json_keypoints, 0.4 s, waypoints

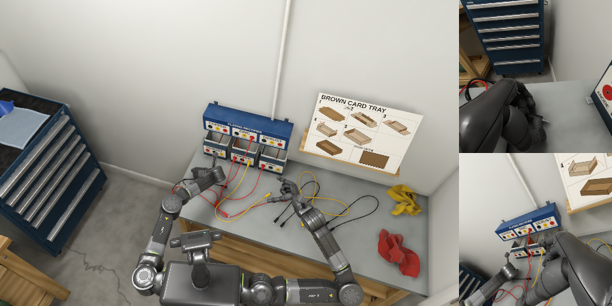R 426 -265 372, 31 85 -42, 94 -34 -1, 72, tips 15 -12 123, 15 106 124, 6 44 75, -10 40 66, -21 39 60. L 725 107 9, 52 0 -85, 1 -100 0, 10, tips 18 -29 106, 17 -65 108, 6 -43 75, -10 -40 70, -21 -39 63. Base. Camera -298 -144 1602, 59 5 -81, 8 -100 -1
{"right": {"points": [388.7, -367.4, 422.4, 382.4, -249.3, 372.3, 468.7, -280.6, 371.6], "thumb": [14.8, -11.9, 123.0], "index": [15.4, 105.8, 123.7], "middle": [5.9, 43.9, 74.6], "ring": [-9.7, 39.8, 66.4], "little": [-21.1, 39.2, 59.6]}, "left": {"points": [662.1, 106.3, 111.4, 725.2, 91.6, 9.3, 724.8, 121.7, 9.2], "thumb": [17.8, -29.0, 106.5], "index": [17.5, -64.9, 107.7], "middle": [6.4, -43.2, 75.0], "ring": [-9.8, -40.1, 69.8], "little": [-21.1, -39.4, 62.6]}, "base": [0.0, 0.0, 0.000]}

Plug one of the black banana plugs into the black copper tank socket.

{"right": {"points": [387.9, -367.7, 422.5, 381.9, -249.5, 372.3, 468.1, -280.9, 371.8], "thumb": [14.9, -11.6, 123.4], "index": [15.4, 105.9, 123.7], "middle": [5.9, 43.9, 74.5], "ring": [-9.8, 40.1, 66.8], "little": [-21.8, 39.2, 59.5]}, "left": {"points": [649.9, 116.3, 149.5, 712.7, 90.6, 49.3, 717.4, 121.1, 49.2], "index": [17.6, -64.9, 107.6], "middle": [6.3, -43.4, 73.8], "ring": [-9.8, -41.1, 67.3], "little": [-21.1, -39.5, 60.2]}, "base": [0.2, 0.5, -0.001]}
